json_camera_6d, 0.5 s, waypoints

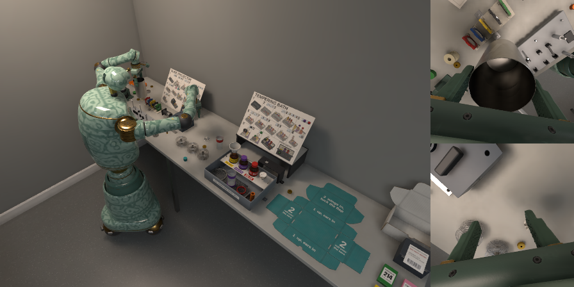R -155 -188 1837, 0 76 65, 95 -21 24, 69. L -583 -471 1975, -1 76 66, -13 65 -75, 86. Base. Camera 2008, 0 -76 -65
{"right": {"position": [-0.155, -0.188, 1.837], "rotation": [-0.319, -0.621, 0.716, 0.948, -0.206, 0.244], "gripper": 0.069}, "left": {"position": [-0.583, -0.471, 1.975], "rotation": [0.991, 0.094, -0.094, -0.132, 0.649, -0.749], "gripper": 0.086}, "base": [0.000, 0.000, 0.000]}

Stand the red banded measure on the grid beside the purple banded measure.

{"right": {"position": [-0.156, -0.189, 1.837], "rotation": [-0.319, -0.621, 0.716, 0.948, -0.205, 0.244], "gripper": 0.069}, "left": {"position": [-0.583, -0.472, 1.974], "rotation": [0.991, 0.094, -0.093, -0.131, 0.649, -0.749], "gripper": 0.079}, "base": [0.008, -0.025, -0.002]}
